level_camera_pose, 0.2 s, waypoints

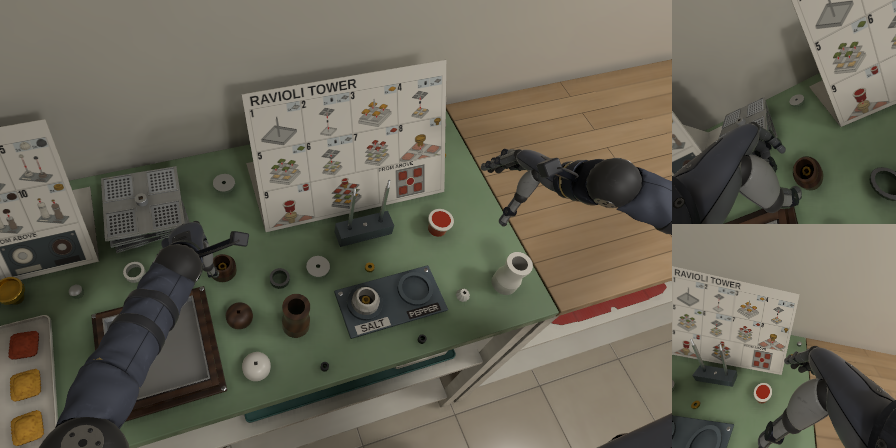R 352 793 562, -42 91 -4, -10 0 100, 96, tips 15 -12 123, 21 106 124, 4 106 125, -13 107 122, -28 104 102. L -177 943 488, 19 98 8, 39 0 -92, 35, tips 15 -12 124, 15 -81 126, 6 -44 74, -10 -41 66, -21 -39 60. Base. Camera 1015, 6 85 52, 100 -7 0
R588698391458591496490500600096t500500500i500500500m500500500r500500500l500500500 L456736372519598508539500408035t500500500i500500500m500500500r500500500l500500500 B500500500

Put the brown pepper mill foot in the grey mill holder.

L458739373519598508539500408036i500499500r500500499l501500500
